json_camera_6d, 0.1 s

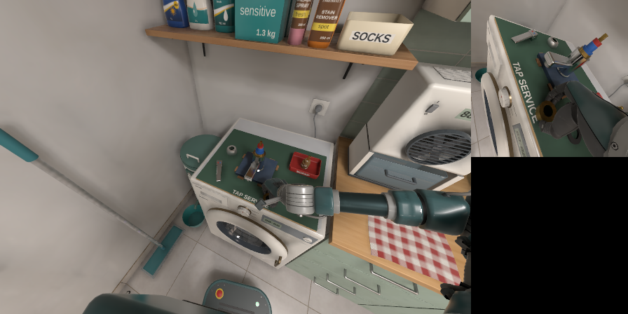R 135 166 629, 1 67 75, -22 -73 65, 40, tips 15 20 124, 24 75 125, 6 74 125, -9 41 58, -21 40 52. Base. Head 12 48. Camera 601, 0 -67 -75
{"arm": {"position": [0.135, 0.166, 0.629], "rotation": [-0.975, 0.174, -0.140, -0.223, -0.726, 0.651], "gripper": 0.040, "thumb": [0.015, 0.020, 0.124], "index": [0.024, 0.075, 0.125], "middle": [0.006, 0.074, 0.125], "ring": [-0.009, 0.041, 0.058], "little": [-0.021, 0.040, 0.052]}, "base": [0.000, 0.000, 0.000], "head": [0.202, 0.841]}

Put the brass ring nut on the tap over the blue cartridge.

{"arm": {"position": [0.134, 0.152, 0.617], "rotation": [-0.974, 0.176, -0.143, -0.227, -0.726, 0.650], "gripper": 0.025, "thumb": [0.017, 0.044, 0.118], "index": [0.022, 0.062, 0.123], "middle": [0.006, 0.061, 0.121], "ring": [-0.010, 0.042, 0.057], "little": [-0.021, 0.040, 0.052]}, "base": [0.000, 0.000, 0.000], "head": [0.202, 0.841]}
